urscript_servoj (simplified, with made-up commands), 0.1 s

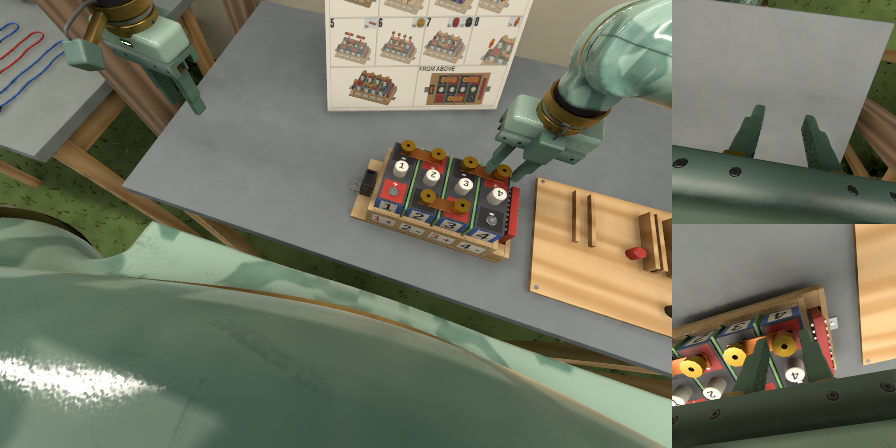R joints 93 41 -93 107 117 -102 -78, 458 -172 113, 0 1 -100, -7 -100 -1, 34. L joints 91 80 -80 124 129 -115 74, 372 368 174, 0 0 -100, 13 99 0, 42. Torso joints 345. Base. Head 19 68. Camera 117 18 498, 36 12 -92, 32 -95 0
right: servoj([1.6196, 0.7150, -1.6317, 1.8641, 2.0491, -1.7827, -1.3627])
right: rq_move(175)
left: servoj([1.5828, 1.3972, -1.4035, 2.1559, 2.2555, -2.0055, 1.2882])
left: rq_move(157)
set_torso([0.345])
set_base([0.000, 0.000, 0.0000])
set_head([0.3290, 1.1788])

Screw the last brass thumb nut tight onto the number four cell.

right: servoj([1.5622, 0.7183, -1.5568, 1.8652, 2.0498, -1.8472, -1.8294])
left: servoj([1.5836, 1.3978, -1.4031, 2.1575, 2.2561, -2.0066, 1.2899])
set_base([0.000, 0.000, -0.0002])
